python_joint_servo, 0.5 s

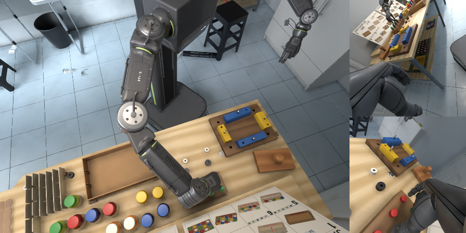R joints 73 61 -95 60 133 -62 -88, 530 -409 59, 0 0 -100, 36 93 0, 44, tips 13 2 105, 13 81 105, 5 37 62, -8 34 55, -18 33 50. L joints 87 74 -112 85 132 -54 -86, 458 380 75, 0 1 -100, -25 97 1, 50, tips 13 -8 105, 20 -71 105, 5 -70 106, -8 -34 55, -18 -33 50. Torso joints 674. Base. Camera 497 -561 845, -29 33 -90, 76 65 -1
right.servo_j([1.268, 1.073, -1.651, 1.043, 2.327, -1.074, -1.539])
right.gripper.move(0.044)
right.move_thumb(0.013, 0.002, 0.105)
right.move_index(0.013, 0.081, 0.105)
right.move_middle(0.005, 0.037, 0.062)
right.move_ring(-0.008, 0.034, 0.055)
right.move_little(-0.018, 0.033, 0.050)
left.servo_j([1.516, 1.296, -1.959, 1.492, 2.309, -0.949, -1.498])
left.gripper.move(0.050)
left.move_thumb(0.013, -0.008, 0.105)
left.move_index(0.020, -0.071, 0.105)
left.move_middle(0.005, -0.070, 0.106)
left.move_ring(-0.008, -0.034, 0.055)
left.move_little(-0.018, -0.033, 0.050)
torso.move(0.674)
base.move(0.000, 0.000, 0.000)

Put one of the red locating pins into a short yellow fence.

right.servo_j([1.246, 1.062, -1.645, 1.029, 2.333, -1.064, -1.554])
right.gripper.move(0.022)
right.move_thumb(0.013, 0.015, 0.105)
right.move_index(0.013, 0.063, 0.105)
right.move_middle(0.005, 0.037, 0.063)
right.move_ring(-0.009, 0.034, 0.055)
right.move_little(-0.018, 0.032, 0.050)
left.gripper.move(0.051)
left.move_index(0.020, -0.070, 0.105)
left.move_little(-0.017, -0.033, 0.050)
